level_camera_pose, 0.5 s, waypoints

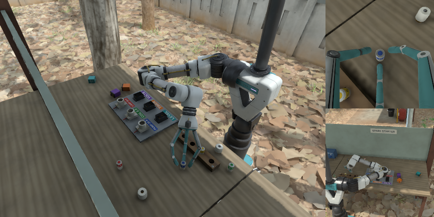R 93 734 496, -11 75 -65, -79 33 52, 46, tips 0 -29 200, 26 15 199, -25 15 199. Base. Camera 775, 0 65 76, 100 -1 0
R523684374489575435421533552046t500500500i500500500m500500500 B500500500

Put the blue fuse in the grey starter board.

R523684374489575435421533552034t500508500i495497500m505497500
